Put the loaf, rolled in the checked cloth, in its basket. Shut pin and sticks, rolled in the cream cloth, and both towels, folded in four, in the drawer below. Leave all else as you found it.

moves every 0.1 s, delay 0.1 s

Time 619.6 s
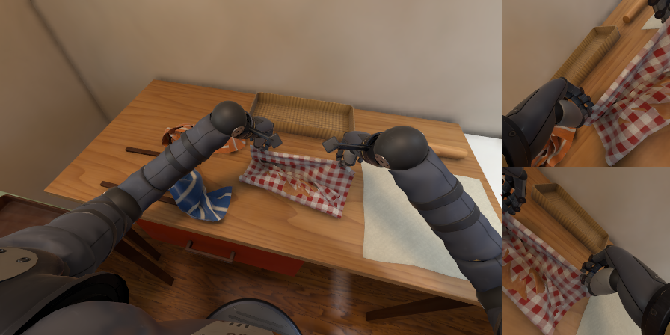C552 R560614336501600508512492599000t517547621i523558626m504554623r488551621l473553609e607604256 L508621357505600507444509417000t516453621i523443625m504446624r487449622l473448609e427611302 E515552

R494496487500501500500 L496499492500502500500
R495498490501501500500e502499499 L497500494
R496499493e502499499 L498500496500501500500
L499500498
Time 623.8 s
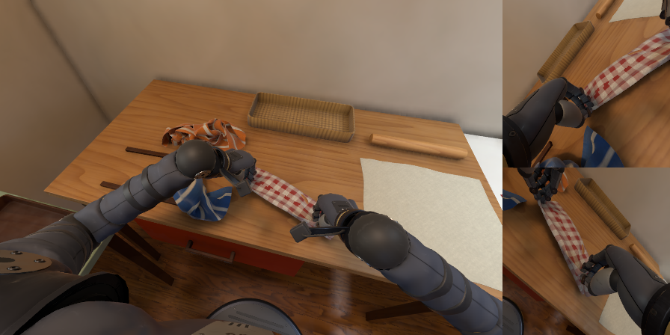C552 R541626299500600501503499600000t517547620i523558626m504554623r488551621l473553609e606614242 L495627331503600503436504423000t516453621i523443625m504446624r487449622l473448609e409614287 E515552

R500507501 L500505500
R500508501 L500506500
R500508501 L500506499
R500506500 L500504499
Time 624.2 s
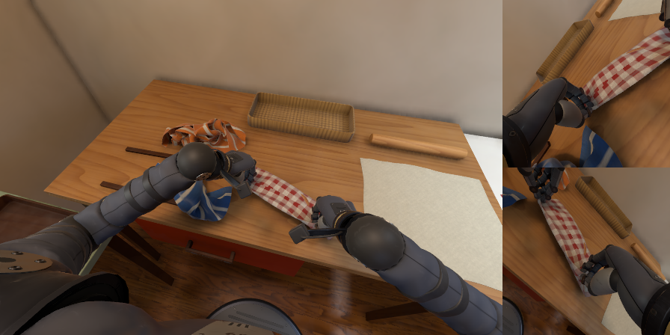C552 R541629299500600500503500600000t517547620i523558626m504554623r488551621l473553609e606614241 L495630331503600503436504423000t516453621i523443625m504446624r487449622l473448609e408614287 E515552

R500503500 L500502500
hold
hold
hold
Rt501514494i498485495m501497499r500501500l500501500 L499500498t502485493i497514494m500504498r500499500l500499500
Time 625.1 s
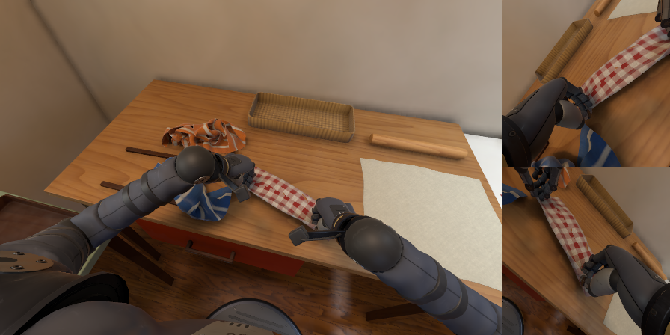C552 R541631299500600501503499600006t516539622i521560625m504561624r488561621l471563610e606615239 L494631329503600503436504423006t515460622i521440625m504440624r488442622l472439610e407614285 E515552

Rt499485501i500511500m500510501r500510500l501509499 L499500499t500516502i500489501m500489501r500488499l501490500
Rt500496500i500503500l501506499 Lt500504500i500497500l500497500
Ri500499500 Lt500499500i500501500
Rt500501500
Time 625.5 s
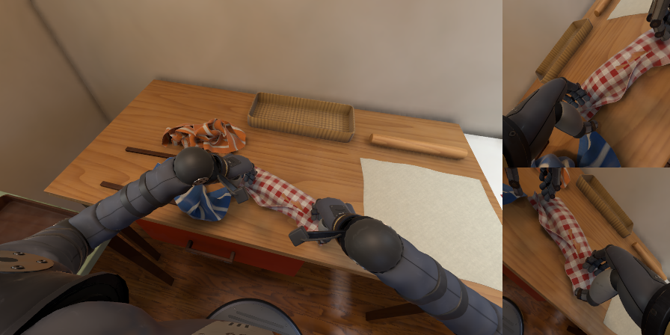C552 R541631299500600500503500600041t515518624i521575625m504575625r488574621l472576609e606615239 L494630329503600503436504423042t515482624i521425625m504425625r488426621l473424610e406614285 E515552

hold
hold
R500493500 L500494500t500501500i500498500m500499500r500498500l500498500
R500486500 L500487500t500504500i500496500m500496500r500495500l500495500
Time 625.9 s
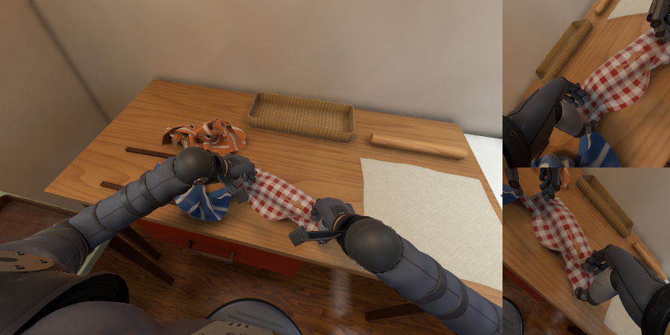C552 R542631299500600500504500600040t515519624i521574625m504575625r488575621l472577609e606615239 L494630329503600503436504423041t515481624i521426625m504425625r488425621l472424610e406614285 E515552

R501479501 L500479501i500495500m500495500r500495500
R503475502 L500475502i500497500
R505476502499499500500 L501477502t500506500i500495500m500495500r500495500l500495500
R507481503499498500500 L502481501t500504500i500497500m500497500r500497500l500496500
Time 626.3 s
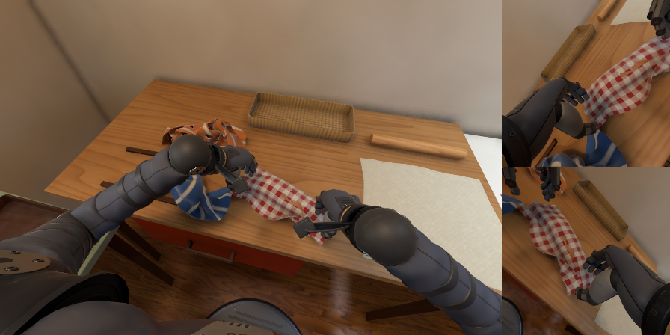C552 R542621299500600501503499600040t515519624i521574625m504575625r488575621l472577609e605613244 L494621329503600503436504423049t515485624i521421625m504420625r487420621l472419610e408612289 E515552

R511486504500497500500 L504486501501499500500t500507500i500493500m500494500r500494500l501496500
R517490504500495500500 L506489502t500503500i500497500m500497500r500497500l500498500
R524492504500495500500 L509492501t500507500i500493500m500493500r500493500l500494499
R530493505500495500500 L512493501500499500500t500503500i500497500m500497500r500497500l500496499
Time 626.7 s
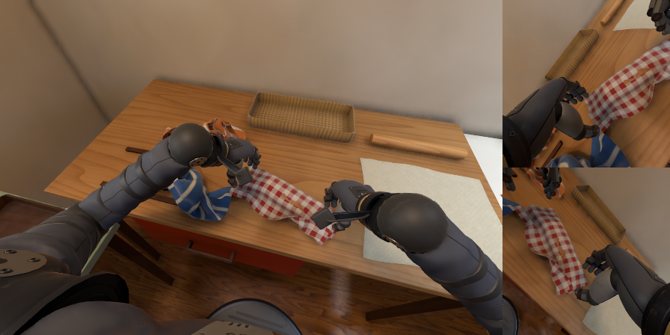C552 R548616301500600500498500600040t515519624i521574625m504575625r488575621l472577609e609610245 L496616330503600504437505422061t515491624i521415625m504415625r487414621l473413610e412611293 E515552

R533495505500495500500 L513495501t500507500i500493500m500493500r500493500l500494498
R533497505500495501500 L513496501501499500500t500504500i500497500m500497500r500496500l500497499
R528498504 L510498501501499500500t500505500i500495500m500495500r500495500l500496498
R520499503500498500500 L507499501t500503500
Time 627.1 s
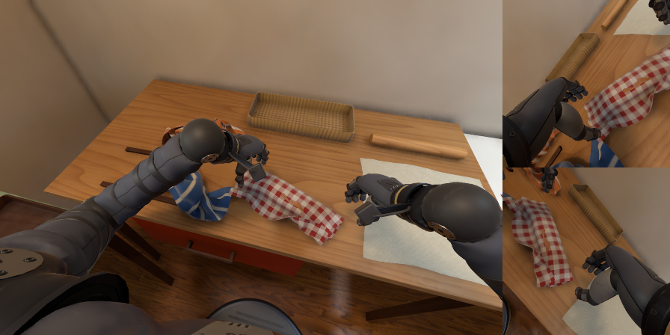C552 R561614303500600500491500600040t515519624i521574625m504575625r488575621l472577609e620602235 L501614330503600504438505422074t515498624i521408625m504409625r487408622l472406608e418612297 E515552

R510500501 L503500501
L501500500l499497499
R500500500
hold
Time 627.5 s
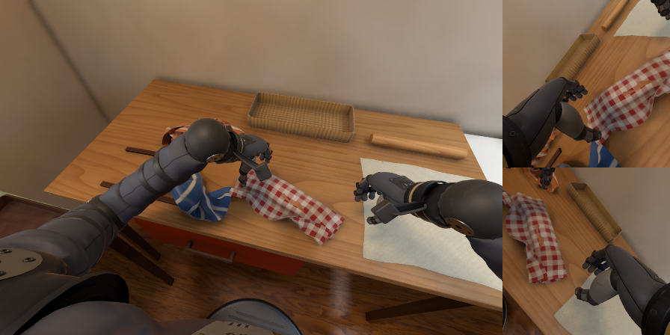C552 R565614303500600500489500599040t515519624i521574625m504575625r488575621l472577609e623599231 L503614331503600505439505421080t515501624i521406626m504406626r487406622l473406608e420612298 E515552

B500500499
B500500490
B500500473
L501500500 B500500454
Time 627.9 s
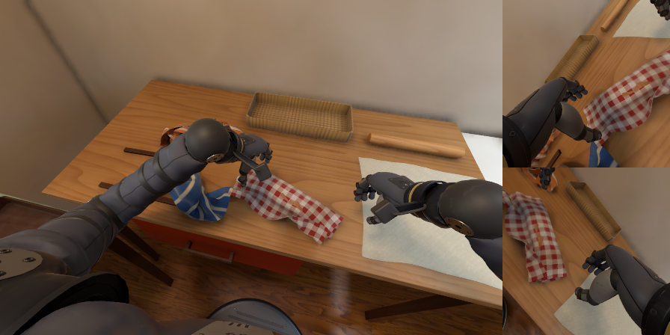C553 R565614303500600500489500599040t515519624i521574625m504575625r488575621l472577609e623599232 L503614331503600505439506421080t515501624i521406626m504406626r487406622l472404607e420612297 E515552

R502500499 L503500499 B500500442
B500500438
R501500499 B500500442
B500500452
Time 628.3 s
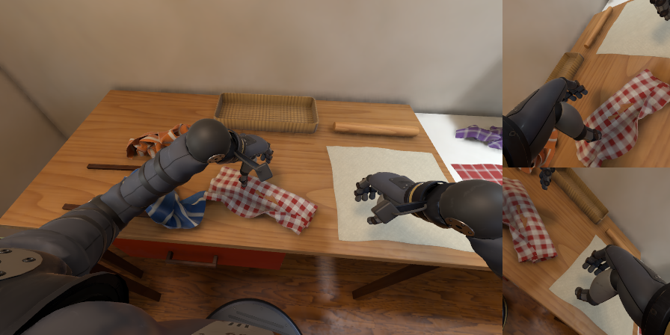C552 R565614303500600500489500599040t515519624i521574625m504575625r488575621l472577609e622599233 L503614331503600505438505421080t515501624i521406626m504406625r487406622l472404607e418612296 E515552

B500500468
L498500500
R498500501
hold
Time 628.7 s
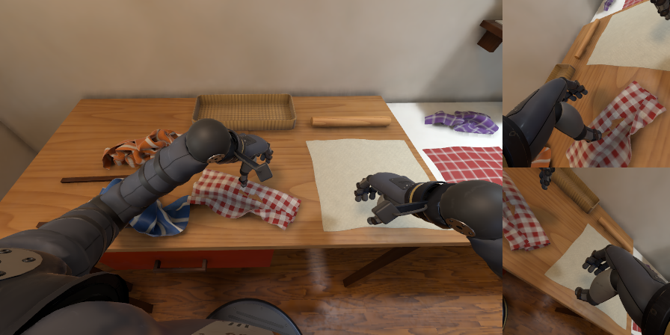C552 R565614303500600500489500599040t515519624i521574625m504575625r488575621l472577609e623599230 L503614331503600505439505421080t515501624i521406626m504406625r487406622l472404607e420612298 E515552

hold
L500500500
hold
hold
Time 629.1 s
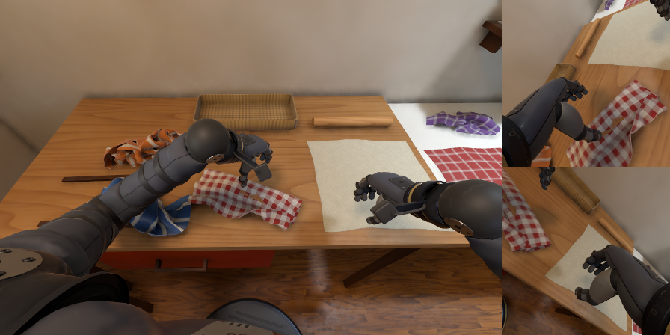C552 R565614304500600500489500599040t515519624i521574625m504575625r488575621l472577609e623599231 L503614331503600505438506421080t515501624i521406626m504406625r487406622l472404607e420612298 E515552

hold
L498503499500498500500t500501500i500499500m500498500r500498500l500499499
L496506498499496500500t500504500i500496500m500496500r500496500l500497498
L494510498498494501500r500496500
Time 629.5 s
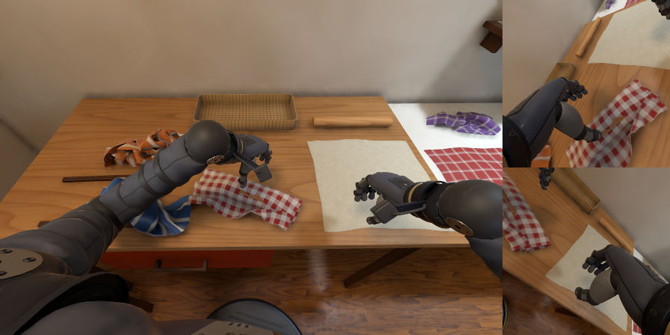C553 R565614304500600500489500599040t515519624i521574625m504575625r488575621l472577609e623599231 L502615330503600505440505420081t515501624i521405626m504405626r487404622l473405607e420612297 E515552

L492513498498491501500t500504500i500496500m500496500r500496500l499495498
L492516498498490501500t500504500i500496500m500496500r500496500l499494497
L493517498498490501500t500504500i500496500m500496500r500496500l499494497
L495517498498491501500m500497500r500497500
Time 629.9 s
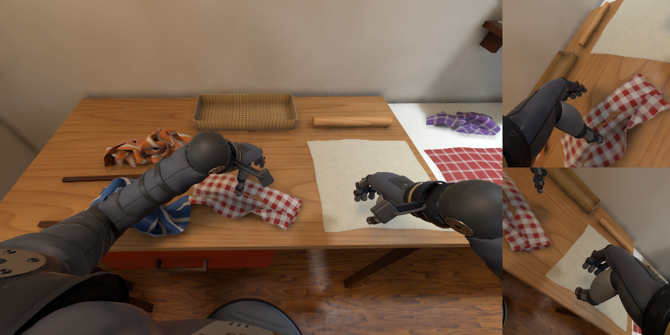C552 R565614304500600500489500599040t515519624i521574625m504575625r488575621l472577609e623599231 L499620329501600502450502413093t515507624i521398625m504400626r487399622l472402605e419615294 E515552

L497518498498493501500
L498519499499496501500
L498519500500497500500
L498519500
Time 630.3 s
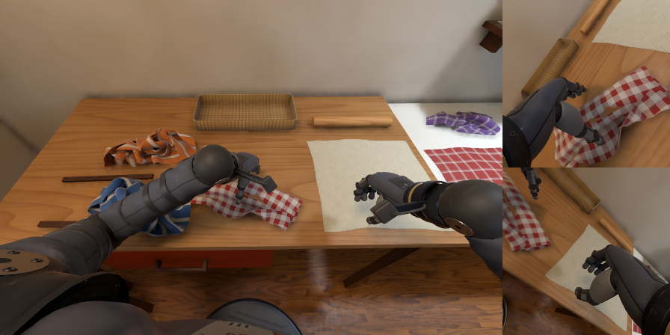C552 R565614304500600500489500599040t515519624i521574625m504575625r488575621l472577609e623599231 L498628329500600500458500409096t515509624i521398626m503398626r487397622l472400605e418617290 E515552

L499519499500499500500
L500518499
L500517500
L500513500
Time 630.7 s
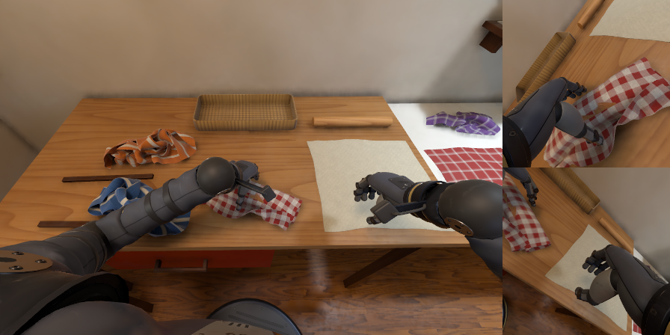C552 R565614304500600500489500599040t515519624i521574625m504575625r488575621l472577609e623599231 L497636329500600500460500408096t515509624i521398626m503398626r487397622l472400605e416619285 E515552

L500509500
hold
hold
hold
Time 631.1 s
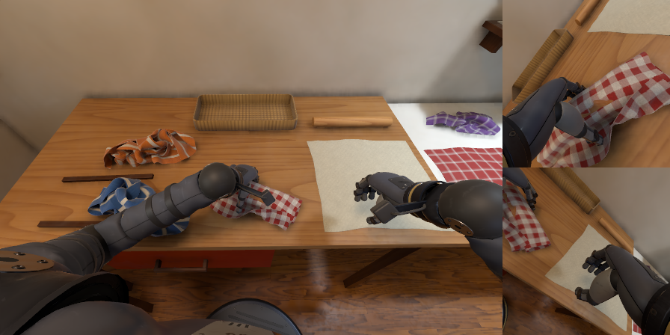C552 R565614304500600500489500599040t515519624i521574625m504575625r488575621l472577609e623599231 L497640329500600500460500408096t515509624i521398626m503398626r487397622l472400605e415620283 E515552

Lt500494501i500506500m501504500r500505500l500504502
Li500508500
Lt500495500i500503500m500504500r500505500
Lt500497500i500501500m500504500r500504500
Lt500501500i500499500m500499500
Lt500497501i500503500m500501500r500502500
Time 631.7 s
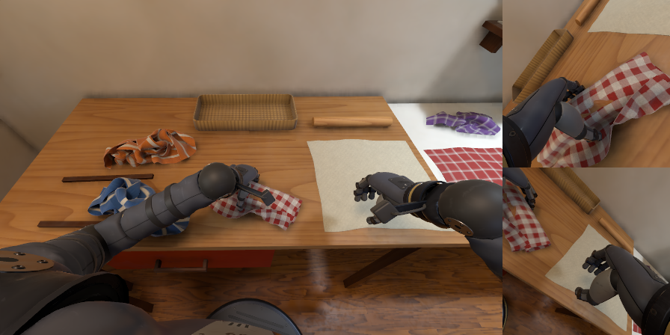C552 R565614304500600500489500599040t515519624i521574625m504575625r488575621l472577609e623599231 L497639329500600500460500408083t515502625i521405626m504403626r487404622l472404607e415620283 E515552

Lt500499500i500501500m500503500
Lt500497500i500499500m500501500
Lt500492501i500502501m500502500
Lt500486501i500506501m500503500
Lt500502500i500498500m500500499
Lt500501500i500499500m500501500r500504500l500503501
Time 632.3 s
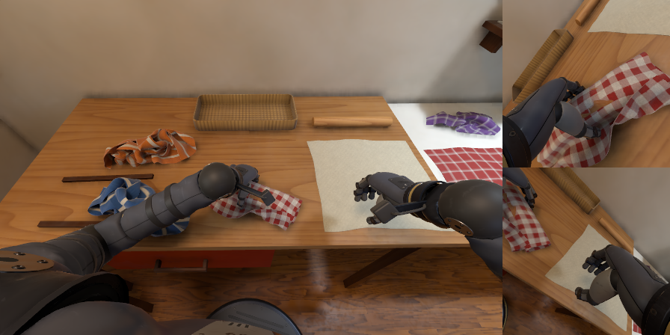C552 R565614304500600500489500599040t515519624i521574625m504575625r488575621l472577609e623599231 L497639329500600500460500408072t515494626i521408627m504405626r487405622l472404607e415620284 E515552

Lt500508499i500495499r500503500
Lt500499499i500500499m500503500r500504500l500503501
Lt501492500i500504500m500504500r500502500
Lt501488500i500506501
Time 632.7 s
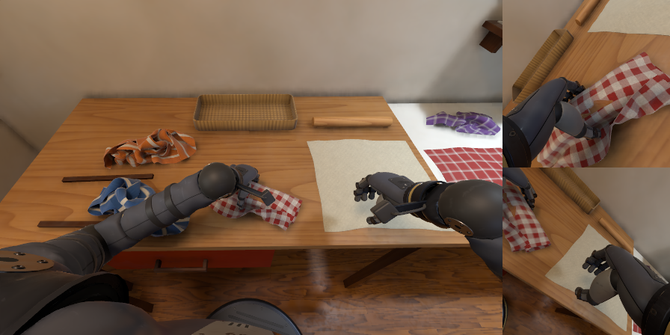C552 R565614304500600500489500599040t515519624i521574625m504575625r488575621l472577609e623599231 L497639329500600500460500408077t515498625i521404626m504407625r487408622l472407608e415620284 E515552

Lt500500499i500503499m500503500r500502500l500502501
hold
Li500501499m500502500
Lt500498500r500505500l500504501
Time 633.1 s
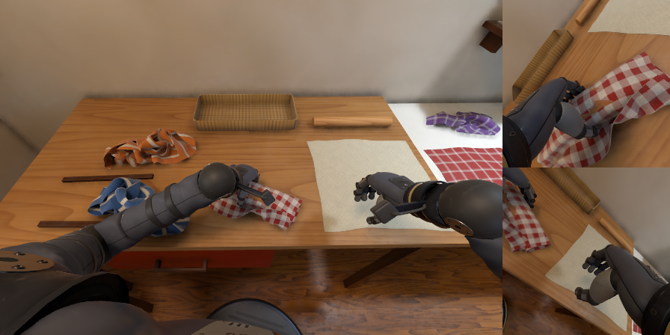C552 R565614304500600500489500599040t515519624i521574625m504575625r488575621l472577609e623599231 L497639329500600500460500408068t515493625i521409625m504410625r487410622l472409608e415620284 E515552

Lt500491500i500504501m500503500l500504501
Lt500488500i500506501m500504500r500504500l500503500
Lt500486499i500507500m500505499r500504500l500502500
Lt500485499i500507500
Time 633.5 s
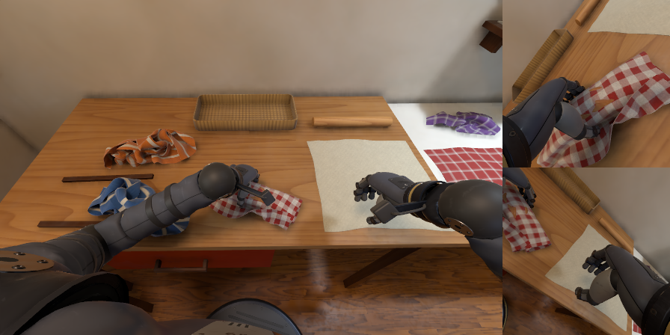C552 R565614304500600500489500599040t515519624i521574625m504575625r488575621l472577609e623599231 L497639329500600500460500408066t515492625i521411626m504412625r487412622l473413610e415620284 E515552

Li500507500
Lt500485499i500508500m500505500r500505500l500501500
L500500500
hold
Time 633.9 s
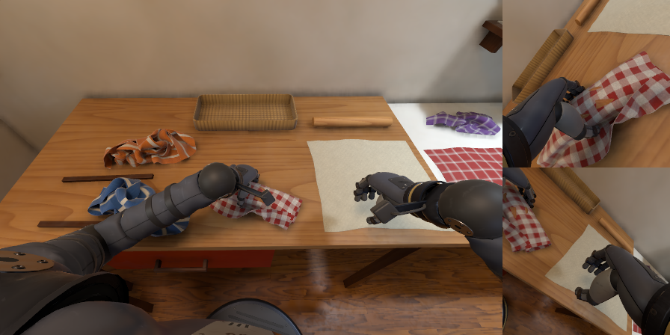C552 R565614304500600500489500599040t515519624i521574625m504575625r488575621l472577609e623599231 L497640329500600500460500408065t516492624i521411625m504413625r487413622l473415609e415620283 E515552

Lt500484499r501502500l500501500
hold
hold
Lr500502500
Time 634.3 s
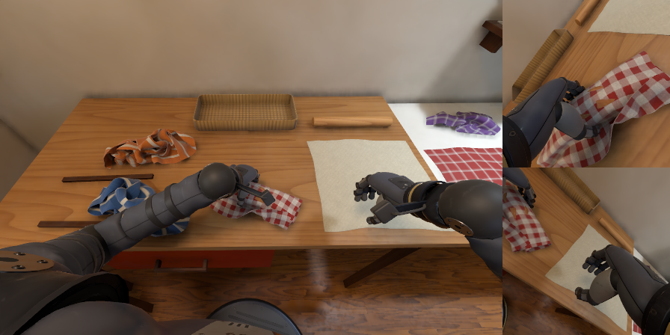C552 R565614304500600500489500599040t515519624i521574625m504575625r488575621l472577609e623599231 L497640329500600500460500408064t516492624i521411625m504413625r487413622l473416609e415620283 E515552

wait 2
L500496500
L500491500
L500486501501499500500
L500483502
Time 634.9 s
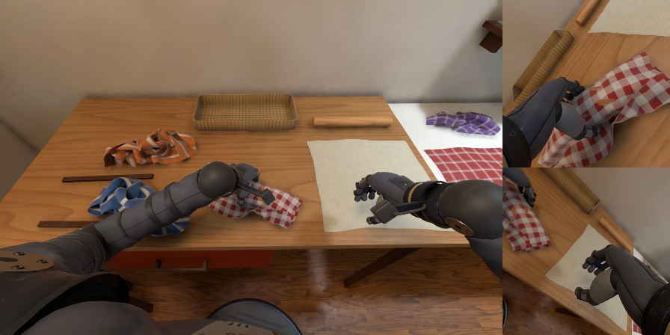C552 R565614304500600500489500599040t515519624i521574625m504575625r488575621l472577609e623599231 L497638329500600500460500408064t516492624i521411625m504413625r487413622l473416609e415620284 E515552

L500482504501497500500
L500483507501495500500
L499485511501494500500
L499486516501493500500
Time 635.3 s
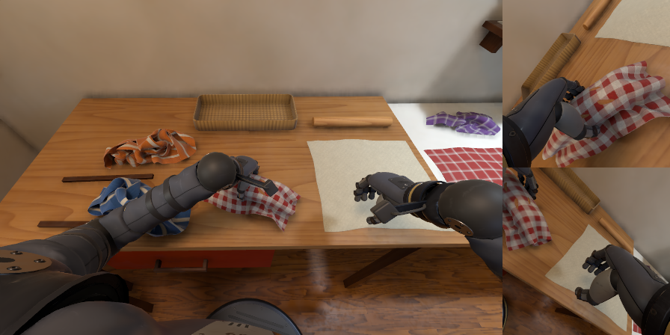C552 R565614304500600500489500599040t515519624i521574625m504575625r488575621l472577609e623599231 L497631330500600501464501407064t516492624i521411625m504413625r487413622l473416609e418619287 E515552

L499487519501492500500
L499489520502492500500
L499491519502492499500e506495510
L499493518502493499500
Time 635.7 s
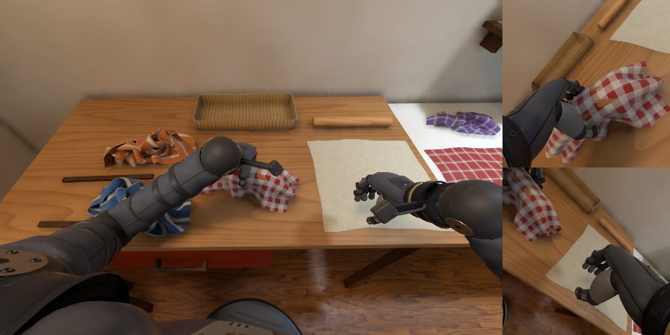C553 R565614303500600500489500599040t515519624i521574625m504575625r488575621l472577609e623599231 L497626338500600503474503403064t516492624i521411625m504413625r487413622l473416609e423618292 E515552

L499493519502494500500
L499494519502494500500
L499494520502494500500
L499495520502494500500
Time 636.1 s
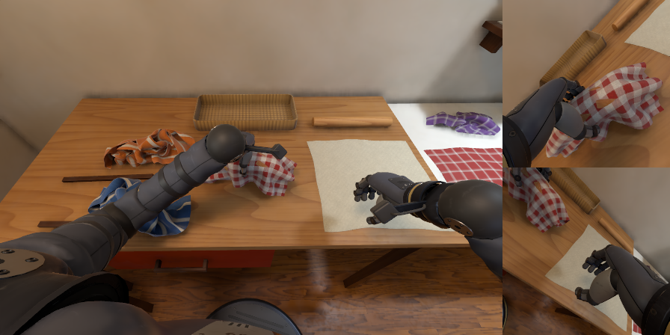C552 R565614304500600500489500599040t515519624i521574625m504575625r488575621l472577609e623599231 L496623346501600506484506401064t516492624i521411625m504413625r487413622l473416609e426616296 E515552

L500495519502495500500
L500497518502495499500
L500498514502496499500
L500499510501497500500
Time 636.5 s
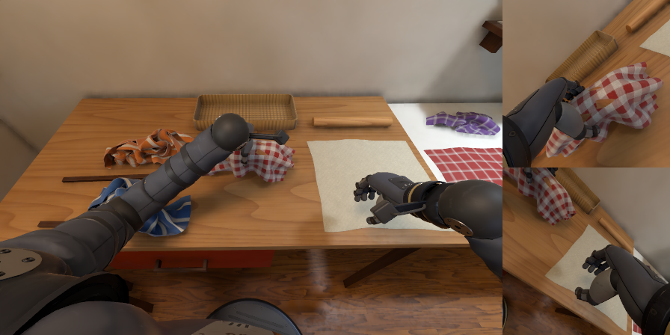C552 R565614303500600500489500599040t515519624i521574625m504575625r488575621l472577609e623599231 L496621355500600508492508401064t516492624i521411625m504413625r487413622l473416609e429614299 E515552

hold
L500500501
hold
hold
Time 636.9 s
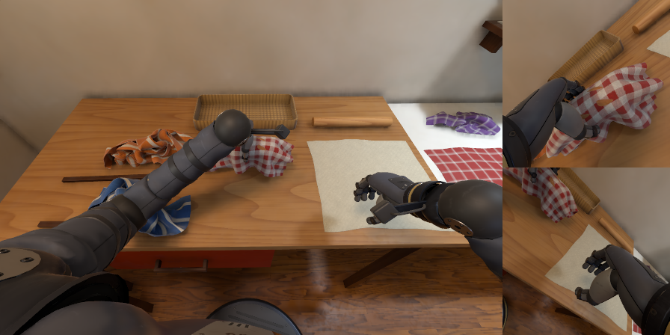C553 R565614303500600500489500599040t515519624i521574625m504575625r488575621l472577609e623599231 L496621357500600509495509401064t516492624i521411625m504413625r487413622l473416609e430614299 E515552

hold
hold
hold
hold
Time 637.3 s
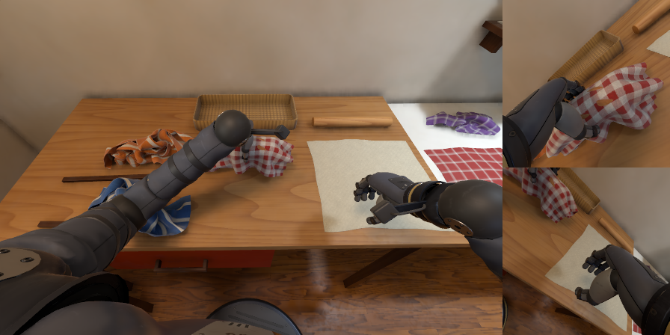C553 R565614304500600500489500599040t515519624i521574625m504575625r488575621l472577609e623599231 L496621357500600509495509401064t516492624i521411625m504413625r487413622l473416609e430614299 E515552

hold
hold
L499496504
L499492509501500500500
L499488515502499500500
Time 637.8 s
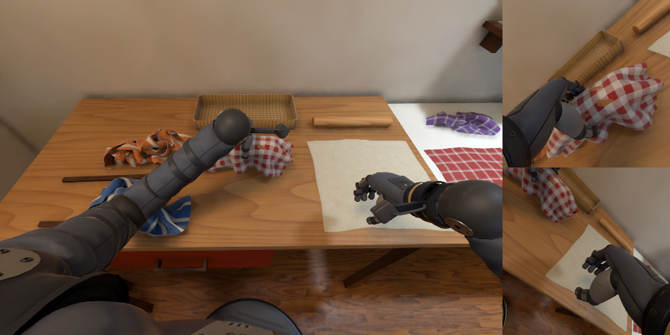C552 R565614304500600500489500599040t515519624i521574625m504575625r488575621l472577609e623599231 L496621359500600509495509401064t516492624i521411625m504413625r487413622l473416609e430614300 E515552

L500485520502499500500
L500484524502499500500
L499483525503499499500
L498485525503499499500
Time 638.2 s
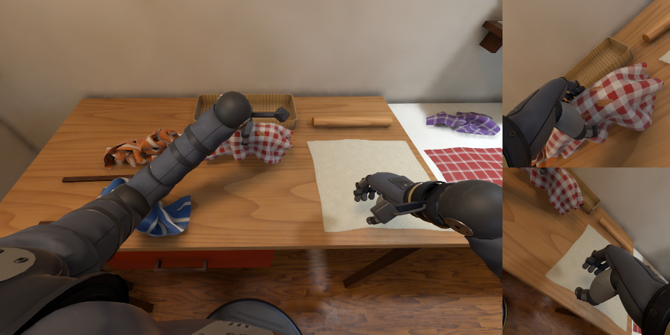C553 R565614304500600500489500599040t515519624i521574625m504575625r488575621l472577609e623599231 L496615367500599512496512401064t516492624i521411625m504413625r487413622l473416609e432610304 E515552

L498487526503499500500
L499489527503499500500
L500491527503499500500
L500495526503499500500e503490509
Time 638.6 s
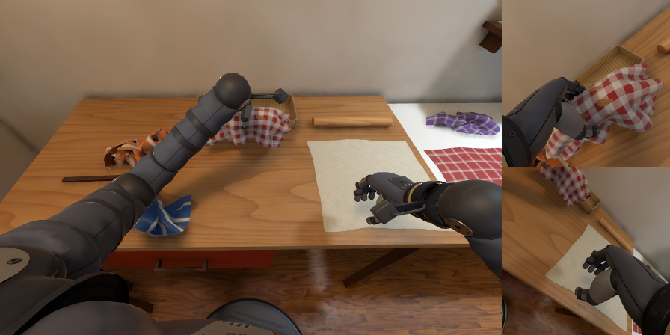C552 R565614304500600500489500599040t515519624i521574625m504575625r488575621l472577609e623599231 L495610379500599516497516401064t516492624i521411625m504413625r487413622l473416609e435606309 E515552

L500497527503499500500
L499498528503499500500
L500498529503499500500
L500498530503499500500
